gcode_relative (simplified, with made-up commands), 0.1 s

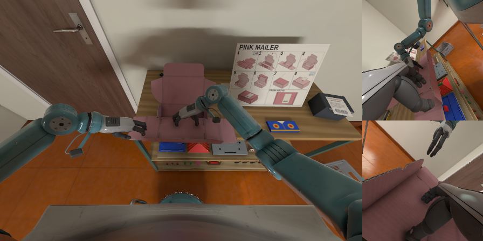R 491 -26 776, 1 1 -100, 3 100 1, 84, tips 15 -4 124, 21 94 126, 5 95 125. L 387 182 858, 16 -14 -98, -26 95 -18, 43, tips 15 -18 124, 22 -76 126, 4 -76 125. Base. Head 0 56. Camera 157 0 1300, 56 0 -83, 0 -100 0

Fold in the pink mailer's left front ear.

T1 G91 G1 X0.0 Y0.0 Z0.0 A0.0 B0.0 C0.0 S82.9
T1 M100 (thumb) 0.0 -0.9 -0.9
T2 G91 G1 X-5.3 Y1.6 Z-0.7 A1.1 B-1.6 C-3.7 S43.4
